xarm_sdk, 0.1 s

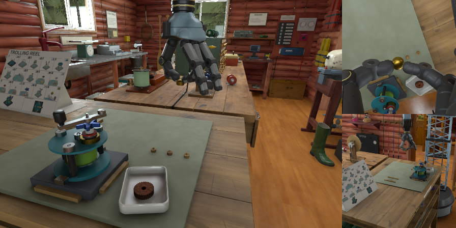R 657 -196 1104, 0 -1 -100, -84 54 -1, 14, tips 0 -21 158, 30 105 171, 0 16 160, -30 105 171. Camera 551 377 1223, 21 -91 -35, -97 -23 1
arm.set_servo_cartesian([656.9, -195.9, 1104.2, -179.6, -0.3, -122.4])
arm.set_gripper_position(78)
arm.move_thumb(0.0, -20.9, 157.8)
arm.move_index(30.3, 104.7, 171.0)
arm.move_middle(0.0, 16.4, 160.4)
arm.move_ring(-30.3, 105.1, 171.0)

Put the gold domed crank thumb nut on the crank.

arm.set_servo_cartesian([689.2, -152.7, 1105.2, -179.7, -0.4, -116.3])
arm.set_gripper_position(2)
arm.move_thumb(0.0, -13.4, 154.3)
arm.move_index(30.3, 99.3, 173.9)
arm.move_middle(0.0, 4.9, 154.4)
arm.move_ring(-30.3, 99.0, 173.9)
